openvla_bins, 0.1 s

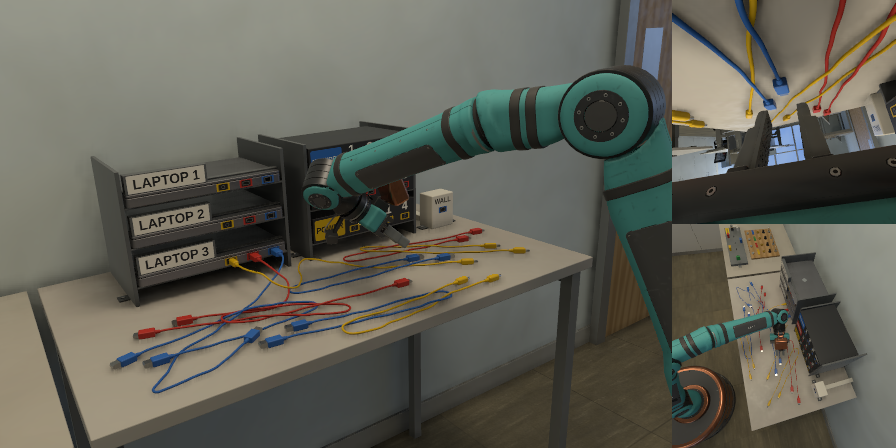R 139 34 1266, 72 51 46, -38 -26 89, 28. Camera 471, -5 -95 -30

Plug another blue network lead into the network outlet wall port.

135 133 132 129 131 125 65
